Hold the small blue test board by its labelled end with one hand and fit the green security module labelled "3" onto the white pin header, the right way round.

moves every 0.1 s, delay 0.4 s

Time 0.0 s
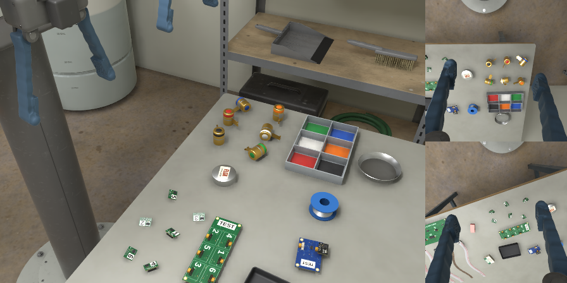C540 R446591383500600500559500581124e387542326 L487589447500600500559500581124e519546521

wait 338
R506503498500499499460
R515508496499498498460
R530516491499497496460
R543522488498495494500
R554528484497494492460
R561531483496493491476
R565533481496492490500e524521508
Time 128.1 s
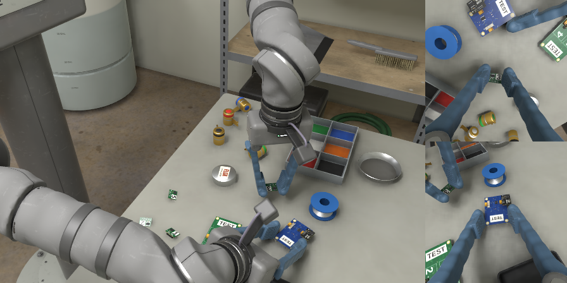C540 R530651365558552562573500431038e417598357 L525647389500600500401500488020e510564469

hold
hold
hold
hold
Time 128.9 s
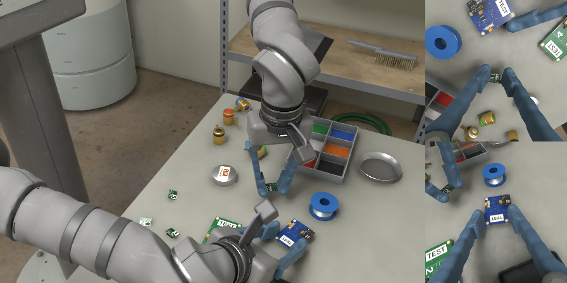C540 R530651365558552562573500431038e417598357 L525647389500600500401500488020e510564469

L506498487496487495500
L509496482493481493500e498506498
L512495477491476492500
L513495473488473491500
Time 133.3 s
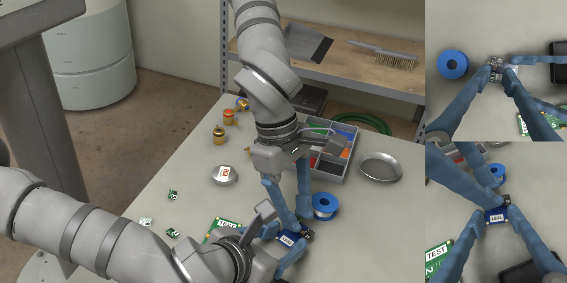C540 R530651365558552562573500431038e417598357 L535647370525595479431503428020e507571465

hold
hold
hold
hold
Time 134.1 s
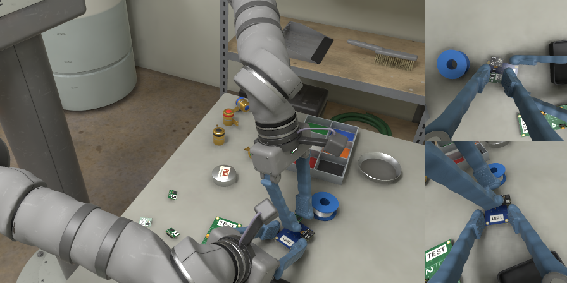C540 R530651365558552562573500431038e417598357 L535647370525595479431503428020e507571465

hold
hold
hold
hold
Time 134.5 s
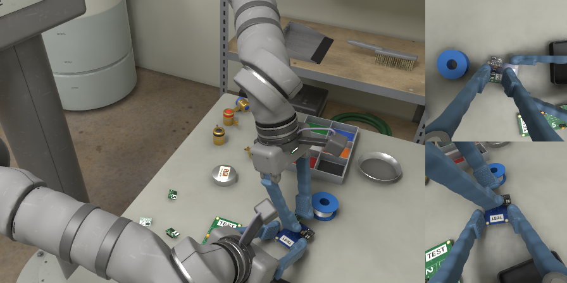C540 R530651365558552562573500431038e417598357 L535647370525595479431503428020e507571465

hold
hold
hold
hold
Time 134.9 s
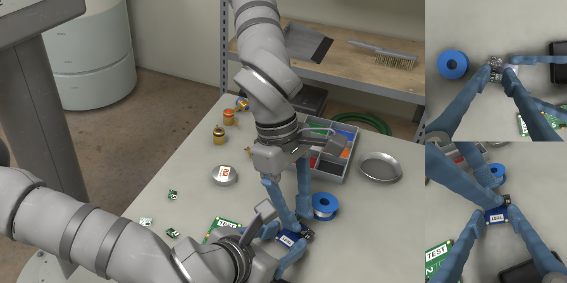C540 R530651365558552562573500431038e417598357 L535647370525595479431503428020e507571465

hold
hold
hold
hold
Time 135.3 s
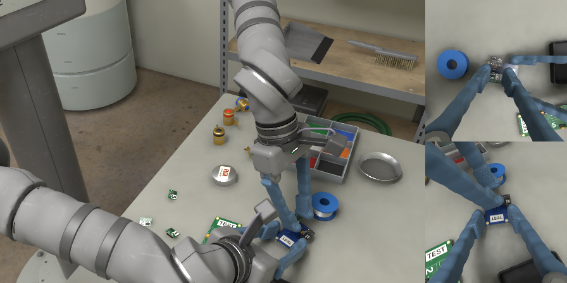C540 R530651365558552562573500431038e417598357 L535647370525595479431503428020e507571465

hold
hold
hold
hold
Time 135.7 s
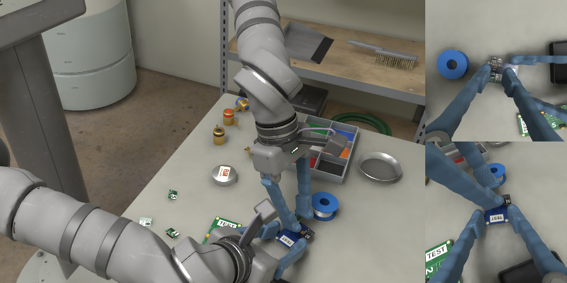C540 R530651365558552562573500431038e417598357 L535647370525595479431503428020e507571465

hold
hold
hold
hold
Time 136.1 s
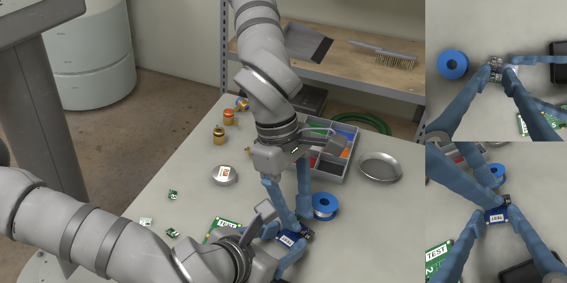C540 R530651365558552562573500431038e417598357 L535647370525595479431503428020e507571465

hold
hold
hold
hold
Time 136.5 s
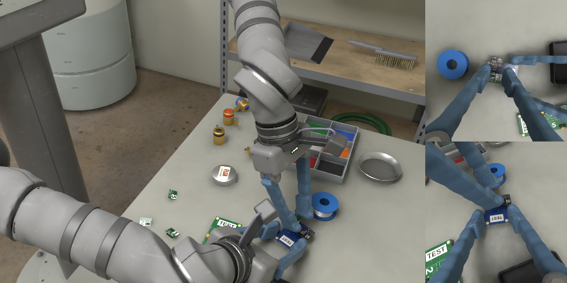C540 R530651365558552562573500431038e417598357 L535647370525595479431503428020e507571465

L500502500
L500504500499500499500
L500506501
L501507501
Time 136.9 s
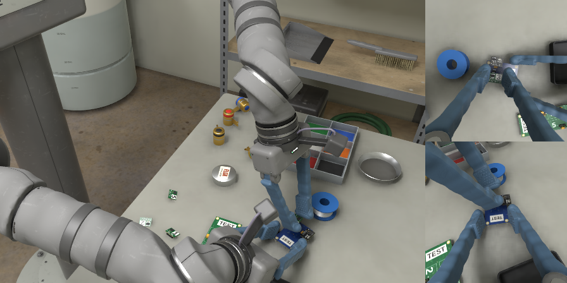C540 R530651365558552562573500431038e417598357 L535647370525595479431503428020e507571465

L501506501
L500505500
L500504500
L500504500
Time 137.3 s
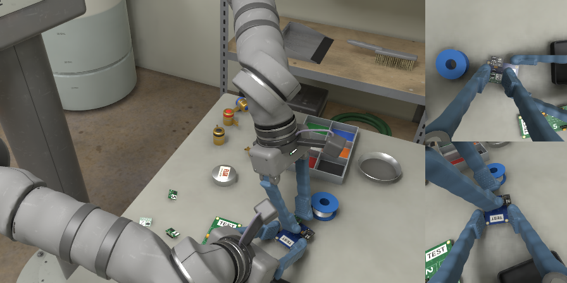C540 R530651365558552562573500431038e417598357 L535648370526594479431503428020e507572466

L500504500
L500504500
hold
hold
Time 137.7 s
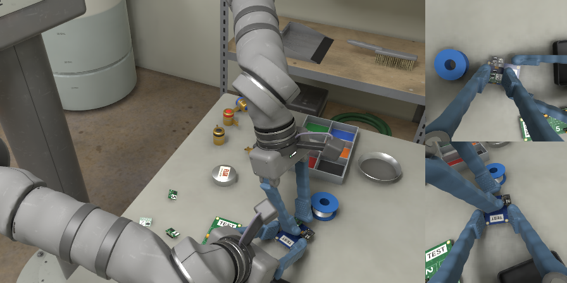C540 R530651365558552562573500431038e417598357 L535650370526594478431503428020e507572466

hold
hold
hold
hold
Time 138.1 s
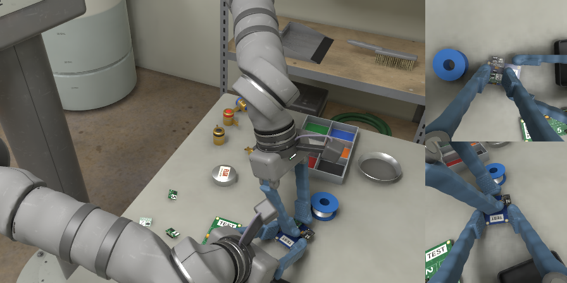C540 R530651365558552562573500431038e417598357 L535651370526594478431503428020e507573465

hold
hold
hold
hold
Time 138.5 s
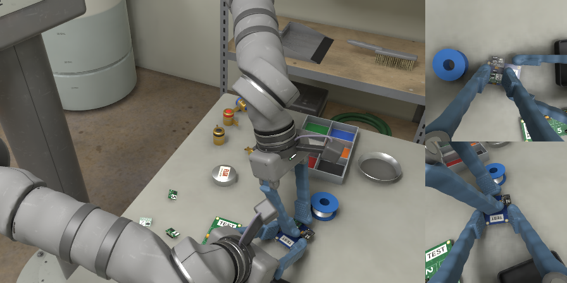C540 R530651365558552562573500431038e417598357 L535651370526594479431503428020e507573465

hold
hold
hold
hold
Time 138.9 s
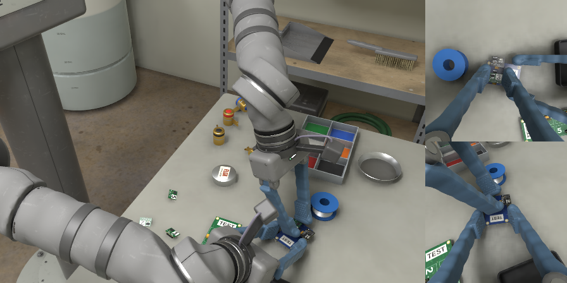C540 R530651365558552562573500431038e417598357 L535651370526594479431503428020e507573465

hold
hold
hold
hold
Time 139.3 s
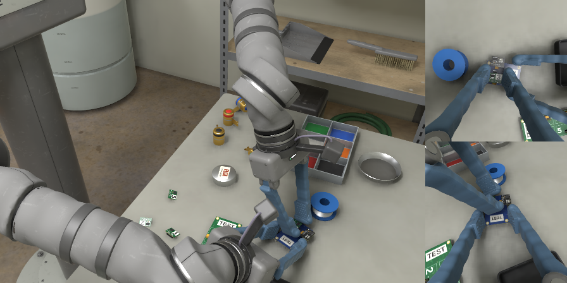C540 R530651365558552562573500431038e417598357 L535651370526594479431503428020e507573465

hold
hold
hold
hold
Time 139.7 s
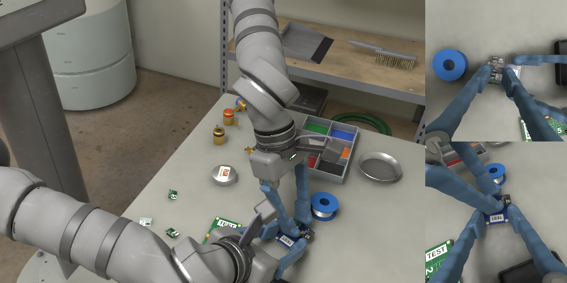C540 R530651365558552562573500431038e417598357 L535651370526594479431503428020e507573465

hold
hold
hold
hold
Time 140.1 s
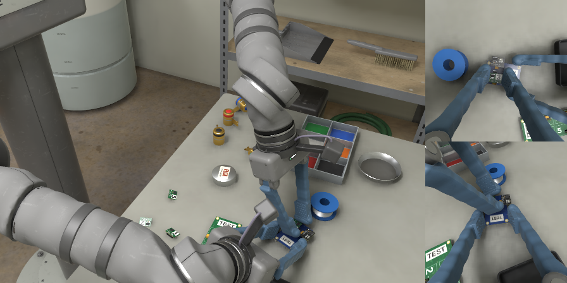C540 R530651365558552562573500431038e417598357 L535651370526594479431503428020e507573465

hold
hold
hold
hold
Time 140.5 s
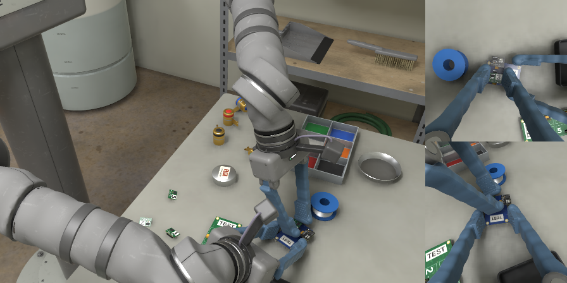C540 R530651365558552562573500431038e417598357 L535651370526594479431503428020e507573465

hold
hold
hold
hold
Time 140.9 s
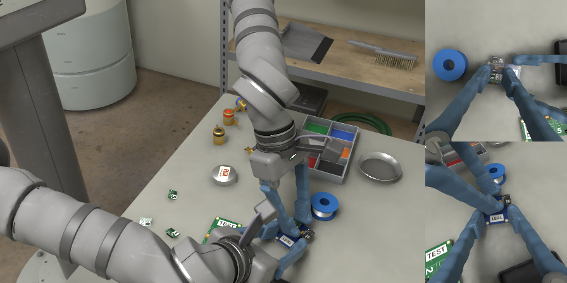C540 R530651365558552562573500431038e417598357 L535651370526594479431503428020e507573465

hold
hold
hold
hold
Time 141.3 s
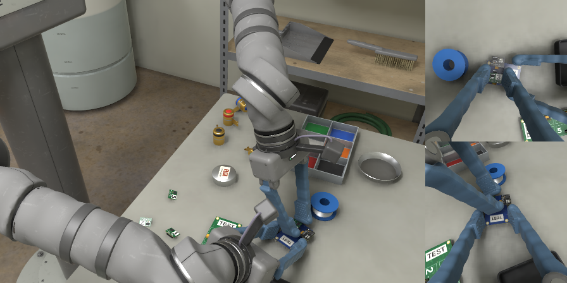C540 R530651365558552562573500431038e417598357 L535651370526594479431503428020e507573465

hold
hold
hold
hold
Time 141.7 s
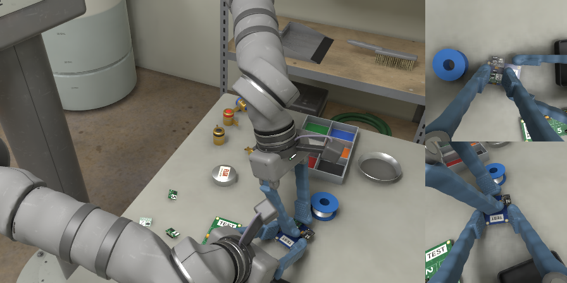C540 R530651365558552562573500431038e417598357 L535651370526594479431503428020e507573465

hold
hold
hold
hold
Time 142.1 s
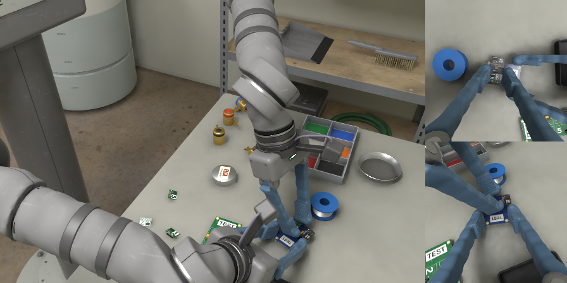C540 R530651365558552562573500431038e417598357 L535651370526594479431503428020e507573465

hold
hold
hold
hold
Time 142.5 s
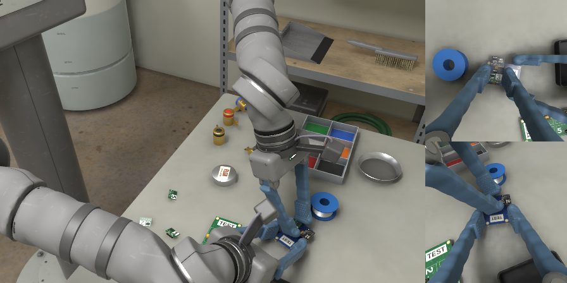C540 R530651365558552562573500431038e417598357 L535651370526594479431503428020e507573465

hold
hold
hold
hold
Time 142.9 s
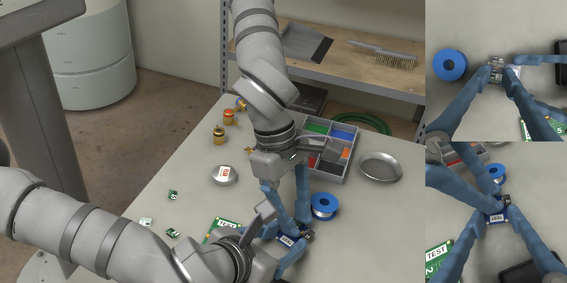C540 R530651365558552562573500431038e417598357 L535651370526594479431503428020e507573465

hold
hold
hold
hold
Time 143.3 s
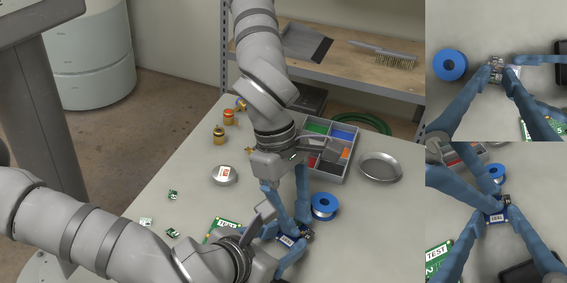C540 R530651365558552562573500431038e417598357 L535651370526594479431503428020e507573465

hold
hold
hold
hold
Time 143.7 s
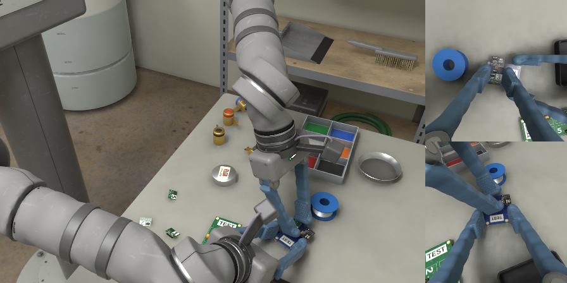C540 R530651365558552562573500431038e417598357 L535651370526594479431503428020e507573465

hold
hold
hold
hold
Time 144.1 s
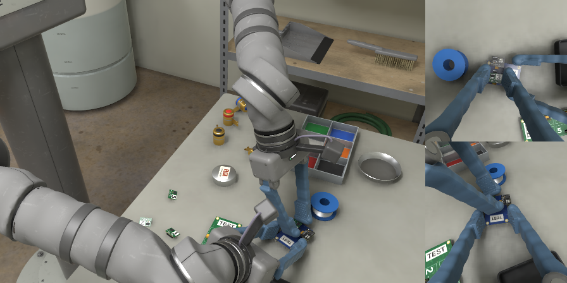C540 R530651365558552562573500431038e417598357 L535651370526594479431503428020e507573465

hold
hold
hold
hold
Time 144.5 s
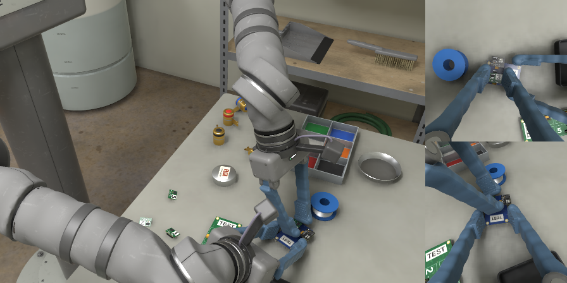C540 R530651365558552562573500431038e417598357 L535651370526594479431503428020e507573465

hold
hold
hold
hold
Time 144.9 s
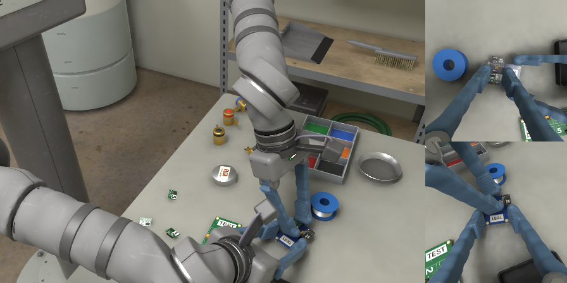C540 R530651365558552562573500431038e417598357 L535651370526594479431503428020e507573465

hold
hold
hold
hold
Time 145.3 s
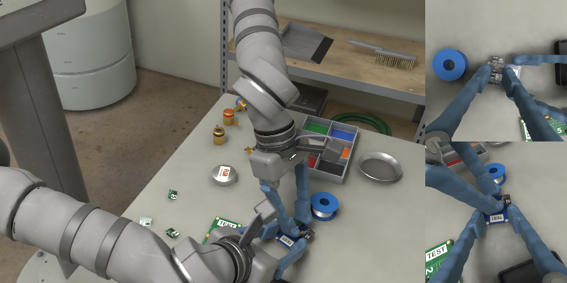C540 R530651365558552562573500431038e417598357 L535651370526594479431503428020e507573465

hold
hold
hold
hold
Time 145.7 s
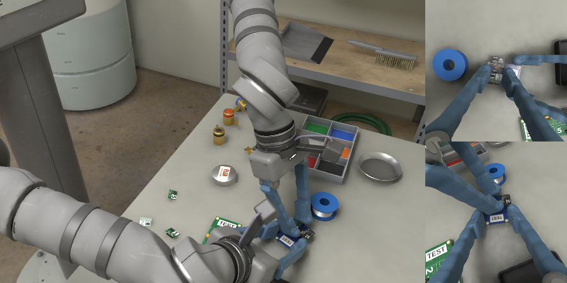C540 R530651365558552562573500431038e417598357 L535651370526594479431503428020e507573465

hold
hold
hold
hold
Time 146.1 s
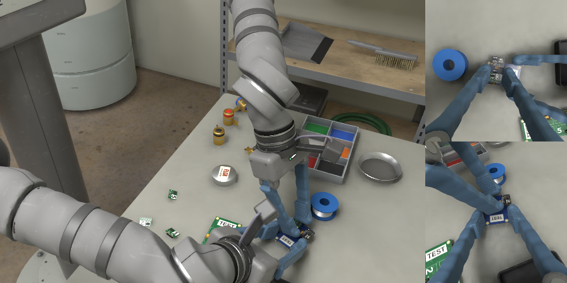C540 R530651365558552562573500431038e417598357 L535651370526594479431503428020e507573465

hold
hold
L500501500
L500502500
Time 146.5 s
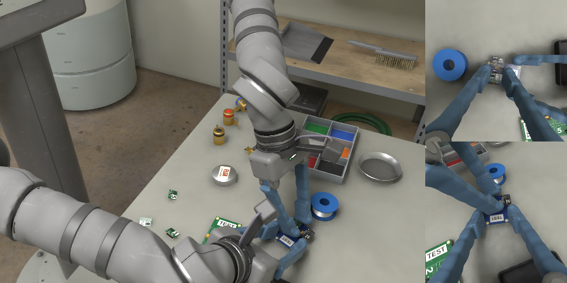C540 R530651365558552562573500431038e417598357 L535651370526594479431503428020e507573465

L500504500
L500506500499500500500
L500508500
L500510500
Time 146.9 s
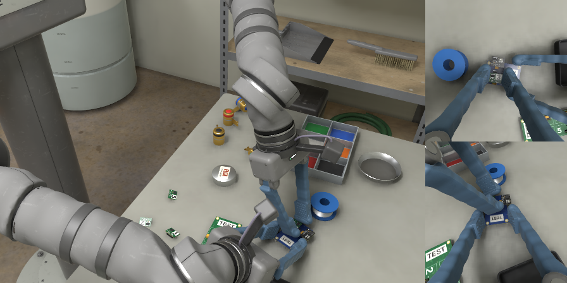C540 R530651365558552562573500431038e417598357 L535651370526594478431503428020e507573465

L500511500
L500512500
hold
hold
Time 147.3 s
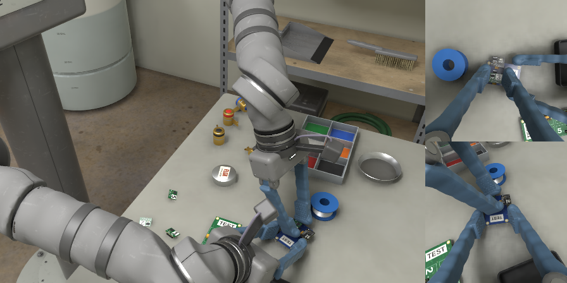C540 R530651365559552562573500431038e417598357 L535651371526594478431502428020e507573466

L500511500500500500500
hold
hold
hold
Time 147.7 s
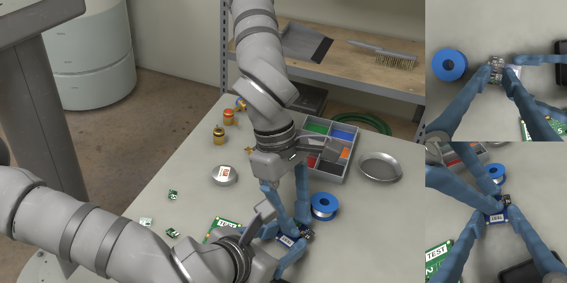C540 R530651365559552562573500431038e417598357 L535651371526594477431502428020e507574466

hold
hold
hold
hold
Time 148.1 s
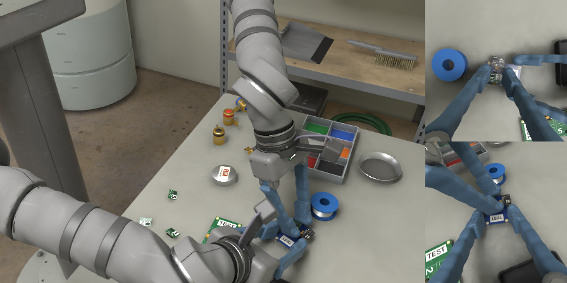C540 R530651365559552562573500431038e417598357 L535651371526594477431502428020e507574466

hold
hold
hold
hold
